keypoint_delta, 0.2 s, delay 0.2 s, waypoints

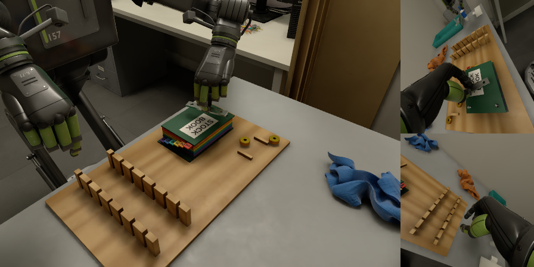R -223 336 377, 0 100 0, 75 0 -66, 7, tips 15 31 125, 16 62 125, 7 44 74, -10 40 66, -22 38 60. L 13 414 612, -1 100 -1, 41 1 91, 2, tips 15 -39 123, 23 -53 124, 7 -59 125, -11 -43 56, -22 -42 51. Base. Camera 1314, -1 64 77, 100 1 0

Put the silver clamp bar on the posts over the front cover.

R500500499496500504503500498t500499500i500501501m500500500r500500500l500500499 L505504526500499494496499507t500494498i500499500m500505498r500500500l500500500 B500500500
